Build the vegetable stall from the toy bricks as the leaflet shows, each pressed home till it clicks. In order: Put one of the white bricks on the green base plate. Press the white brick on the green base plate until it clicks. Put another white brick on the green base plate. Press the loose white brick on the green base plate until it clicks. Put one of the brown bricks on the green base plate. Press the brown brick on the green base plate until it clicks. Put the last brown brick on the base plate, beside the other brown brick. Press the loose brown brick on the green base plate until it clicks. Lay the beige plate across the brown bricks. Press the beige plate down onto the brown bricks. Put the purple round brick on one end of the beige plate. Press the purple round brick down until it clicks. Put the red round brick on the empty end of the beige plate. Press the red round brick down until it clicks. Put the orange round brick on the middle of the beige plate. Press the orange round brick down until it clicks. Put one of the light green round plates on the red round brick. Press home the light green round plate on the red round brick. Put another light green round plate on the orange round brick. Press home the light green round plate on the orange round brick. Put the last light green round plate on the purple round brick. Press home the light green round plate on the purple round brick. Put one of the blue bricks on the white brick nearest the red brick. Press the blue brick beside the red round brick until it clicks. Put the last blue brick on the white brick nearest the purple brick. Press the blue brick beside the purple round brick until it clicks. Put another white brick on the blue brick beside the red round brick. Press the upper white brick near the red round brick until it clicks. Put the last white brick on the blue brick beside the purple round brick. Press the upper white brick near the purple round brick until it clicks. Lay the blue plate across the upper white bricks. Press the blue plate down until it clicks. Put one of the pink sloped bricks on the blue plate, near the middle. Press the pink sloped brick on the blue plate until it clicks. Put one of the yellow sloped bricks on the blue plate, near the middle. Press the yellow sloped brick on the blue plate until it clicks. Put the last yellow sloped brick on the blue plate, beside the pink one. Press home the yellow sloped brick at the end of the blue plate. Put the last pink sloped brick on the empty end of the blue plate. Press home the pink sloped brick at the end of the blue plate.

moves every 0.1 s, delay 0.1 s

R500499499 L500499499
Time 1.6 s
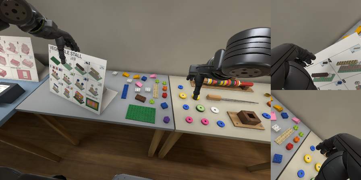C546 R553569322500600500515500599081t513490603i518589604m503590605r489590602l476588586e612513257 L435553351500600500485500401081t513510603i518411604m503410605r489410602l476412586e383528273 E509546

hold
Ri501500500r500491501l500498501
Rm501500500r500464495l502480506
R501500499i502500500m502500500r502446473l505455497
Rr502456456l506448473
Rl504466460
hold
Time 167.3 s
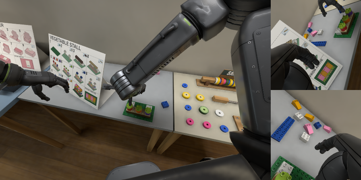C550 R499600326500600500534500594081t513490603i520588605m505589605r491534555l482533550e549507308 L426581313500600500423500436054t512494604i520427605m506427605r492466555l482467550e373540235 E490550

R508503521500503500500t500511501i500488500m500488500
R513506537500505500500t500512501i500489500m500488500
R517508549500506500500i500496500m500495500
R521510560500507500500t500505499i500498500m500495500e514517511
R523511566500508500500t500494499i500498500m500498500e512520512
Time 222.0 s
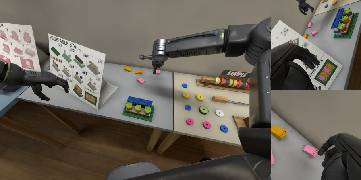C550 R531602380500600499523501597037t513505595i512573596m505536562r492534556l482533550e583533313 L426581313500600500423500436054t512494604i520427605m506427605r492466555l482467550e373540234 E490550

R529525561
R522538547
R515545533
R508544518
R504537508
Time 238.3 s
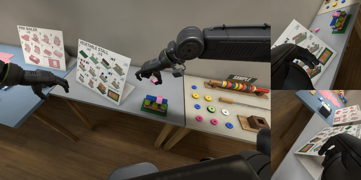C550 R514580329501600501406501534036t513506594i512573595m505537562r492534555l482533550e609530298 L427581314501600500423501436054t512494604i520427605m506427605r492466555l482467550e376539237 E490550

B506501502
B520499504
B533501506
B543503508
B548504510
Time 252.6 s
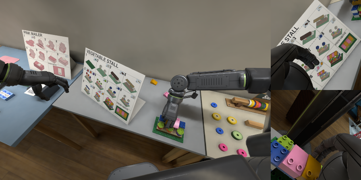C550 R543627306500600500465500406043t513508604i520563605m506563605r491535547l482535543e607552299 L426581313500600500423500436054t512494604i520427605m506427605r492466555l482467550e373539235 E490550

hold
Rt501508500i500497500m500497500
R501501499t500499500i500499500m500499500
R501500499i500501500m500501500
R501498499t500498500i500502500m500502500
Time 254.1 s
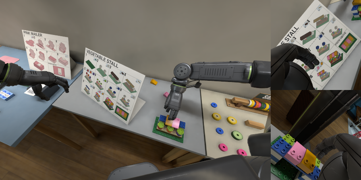C550 R546619316500600500465500406057t513504604i520574605m506574605r491534554l482533547e607548299 L426581313500600500423500436054t512494604i520427605m506427605r492466555l482467550e373539235 E490550

R504509507l500500501
R502510503l500500501
R501511501l501500501
R501511500l501500501
R501513499m500502501l500500501
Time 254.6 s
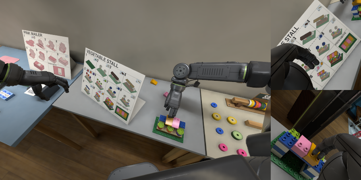C550 R547622319499600499465499406056t513504604i520573605m506573604r491534555l482533549e606550300 L426581313500600500423500436054t512494604i520427605m506427605r492466555l482467550e373539235 E490550

R501515499l500500501
R501514500501500499500m499501503
R501512500m499502504
R501506501i500501501
R501499501m499503505
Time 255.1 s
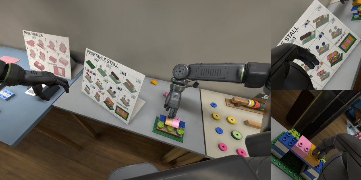C550 R547622319499600498465497406056t513504604i520573605m506573602r491534555l482533550e606551302 L426581314500600500423500436054t512494604i520427605m506427605r492466555l482467550e373539236 E490550

R501492501i499502501m499504505e500492499
R501486500e501487498
R500486499e500487499
Ri500499499m500500499
Rm500498498
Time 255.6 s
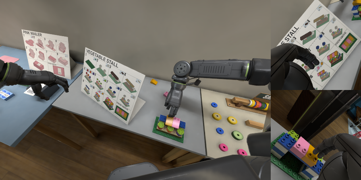C550 R547618318500600500465500406059t513504604i519575606m505576607r491534555l482533550e606547300 L426580313500600500423500436054t512494604i520427605m506427605r492466555l482467550e373539234 E490550

hold
hold
hold
R499490504500504500500t500498500i501502500m500502499
R498482511500509500500t500492500i501508500m500507499
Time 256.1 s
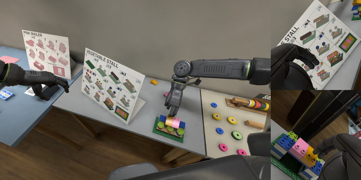C550 R547618319500600500464500407058t512504604i520574605m505575605r491534555l482533550e606547300 L426581313500600500423500436054t512494604i520427605m506427605r492466555l482467550e373539234 E490550

R496479526500519500500
R495483540500528500500m500505500
R492489553500537500500e491497508
R491494560500542500500e488498511
R490497564501545500500e486500513
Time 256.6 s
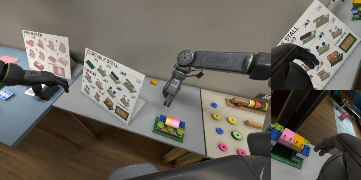C550 R544611334500600499433500426073t512496604i520582605m505582605r491534555l482533550e604545302 L426580313500600500423500436054t512494604i520427605m506427605r492466555l482467550e372539235 E490550

R490498566501546500500e485500513
R490499566501546500500
R491499567501546500500
R491499567502547500500
R490500567502547500500
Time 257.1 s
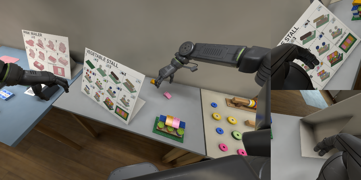C550 R541611358501600499404500473073t512496604i520582605m505582605r491534555l482533550e599545306 L426580313500600500423500436054t512494604i520427605m506427605r492466555l482467550e373539234 E490550

R490504566502547500500
R490510565501546500500
R491524560501542500500
R492539553502537500500
R494551538502528500500
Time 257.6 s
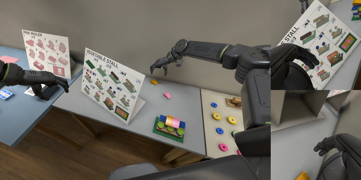C550 R537617385500600498407501537073t512496604i520582605m505582605r491534555l482533550e587550314 L426580313500600500423500436054t512494604i520427605m506427605r492466555l482467550e373539234 E490550

R496554524502518500500
R498549512502510500500
R500538505
R500525501
R501513499
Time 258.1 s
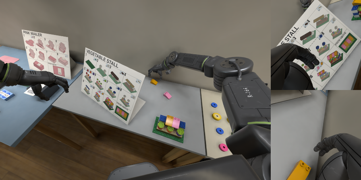C550 R536634392500600500414500552073t512496604i520582605m505582605r491534555l482533550e579561317 L426580313500600500423500436054t512494604i520427605m506427605r492466555l482467550e373539234 E490550

hold
R500501498500500500500
hold
hold
R501507499501500501500t500505500i500496500m500497500
R501515499501500502500t500507500i500494500m500495500
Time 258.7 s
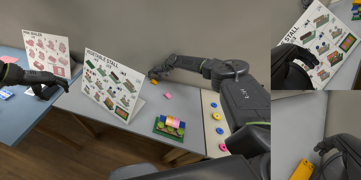C550 R536636392500600500414500552071t512497604i520581605m505581605r491534555l482533550e579563317 L426580313500600500423500436054t512494604i520427605m506427605r492466555l482467550e373539234 E490550

R501522499t500507500i500494500m500495500
R501524499t500506500i500494500m500495500
R501520499t500506500i500494500m500495500
R500515499t500506500i500494500m500495500
R500508499t500506500i500494500m500495500
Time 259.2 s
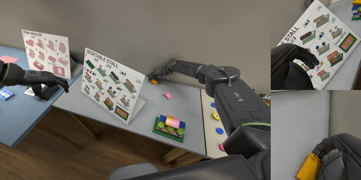C550 R536643392498600501414498552054t513507604i520572605m505574605r491534555l482533550e577569317 L426580313500600500423500436054t512494604i520427605m506427605r492466555l482467550e373539234 E490550

Rt500505500i500494500m500495500
Rt500505500i500495500m500495500
Rt500505500i500495500m500495500
Rt500501500i499500500m500495500
Rm500495500
Rt500505500i499498500m500499500
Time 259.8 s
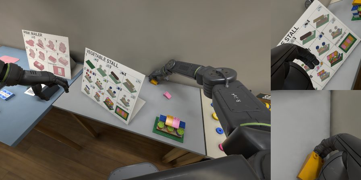C550 R536645392499600501415499552045t513508604i520566605m505566605r491534555l482533550e576570317 L426580313500600500423500436054t512494604i520427605m506427605r492466555l482467550e373539235 E490550

Rt500509500i500495500m500498500r500500498l501500498
hold
Rt500510500r500500497
Rm500497499l500500498
hold
Rr500500498l500500498
hold
